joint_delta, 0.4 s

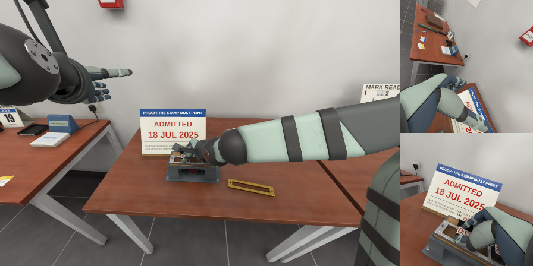R joints 152 16 52 123 36 8 38, 473 15 113, 12 54 -83, 98 -19 2, 9, tips 13 24 105, 13 52 106, 6 38 53, -8 36 47. L joints 170 31 69 109 81 -6 93, 478 160 380, 86 -46 -21, -34 -84 43, 81, tips 13 10 103, 18 -89 104, 3 -89 105, -11 -90 102. Torso joints 528. Base. Camera 139 -8 475, 79 -8 -61, -10 -100 0

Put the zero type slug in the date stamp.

R500500500500500500500507t500497500i500507499m500499506r500498507 B500500500
